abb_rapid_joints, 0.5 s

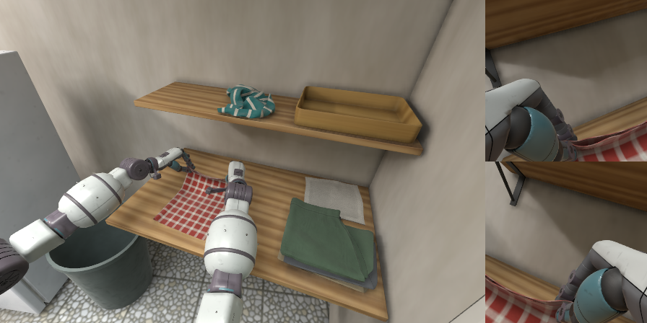R joints 54 12 -19 71 32 -29 2, 971 -103 871, 50 33 -80, 83 9 55, 0, tips 21 47 154, 31 65 156, 6 63 156. L joints 54 12 -19 70 36 -27 0, 974 106 873, 50 -36 -79, -82 8 -56, 0, tips 22 -47 155, 31 -64 155, 6 -61 154. Torso joints 501. Base. Camera 246 -393 1504, 78 26 -57, 33 -94 2
T_ROB_R: MoveAbsJ [53.5,11.9,-19.0,71.1,31.9,-28.5,2.4], vmax, fine, tool0;
T_ROB_R: g_MoveTo 0.0;
T_ROB_R: Set_thumb [21.2,47.3,154.4];
T_ROB_R: Set_index [31.2,64.9,155.7];
T_ROB_R: Set_middle [5.8,63.4,155.5];
T_ROB_L: MoveAbsJ [53.9,12.5,-19.1,70.1,36.0,-27.1,-0.1], vmax, fine, tool0;
T_ROB_L: g_MoveTo 0.0;
T_ROB_L: Set_thumb [22.5,-47.0,154.8];
T_ROB_L: Set_index [31.1,-64.4,155.5];
T_ROB_L: Set_middle [5.9,-60.9,153.8];
Set_torso [501.4];
Set_base [0.0,0.0,0.0];

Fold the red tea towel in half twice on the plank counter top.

T_ROB_R: MoveAbsJ [49.5,13.1,-17.1,81.8,28.7,-28.5,3.6], vmax, fine, tool0;
T_ROB_R: Set_thumb [23.3,70.6,146.7];
T_ROB_R: Set_index [29.1,48.5,149.8];
T_ROB_R: Set_middle [6.4,55.9,151.7];
T_ROB_L: MoveAbsJ [49.5,13.0,-16.5,81.2,31.3,-27.4,1.9], vmax, fine, tool0;
T_ROB_L: Set_thumb [23.5,-71.7,146.1];
T_ROB_L: Set_index [29.2,-48.9,149.6];
T_ROB_L: Set_middle [6.4,-56.0,151.3];
Set_base [-0.1,0.0,0.0];
